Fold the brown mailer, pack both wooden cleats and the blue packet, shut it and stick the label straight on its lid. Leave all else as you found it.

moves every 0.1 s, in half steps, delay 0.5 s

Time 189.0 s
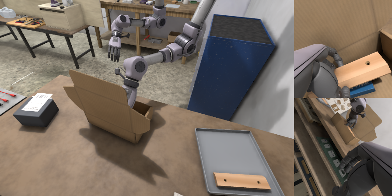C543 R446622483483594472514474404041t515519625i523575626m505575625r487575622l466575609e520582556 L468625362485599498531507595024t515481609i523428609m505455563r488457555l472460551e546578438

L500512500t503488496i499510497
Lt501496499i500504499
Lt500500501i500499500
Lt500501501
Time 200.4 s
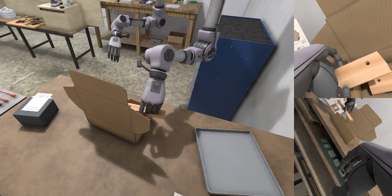C543 R446622483483594472514474404041t515519625i523575626m505575625r487575622l466575609e520582556 L493607353485599496520507598025t515481609i523428609m505455563r488457556l472460551e568581430

hold
L501502499
hold
L501504499
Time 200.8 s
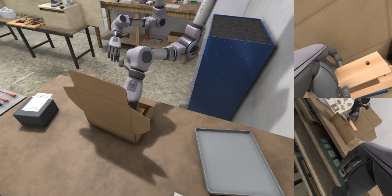C543 R446622483483594472514474404041t515519625i523575626m505575625r487575622l466575609e520582556 L472613361485599498530507595025t515481609i523428609m505455563r488457556l472460551e550579437

L501522499
L501544499
L500548500
L500540500
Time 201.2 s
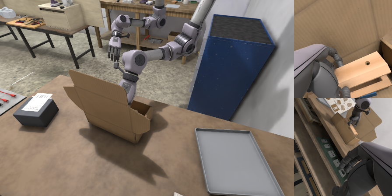C543 R447622483483594472514474404041t515519625i523575626m505575625r487575622l466575609e520582556 L467616362484599498531507595025t515481609i523428609m505455563r488457556l472460551e545577439

L501528499
L501518499
L500512500
L500510500t502489497i499508498
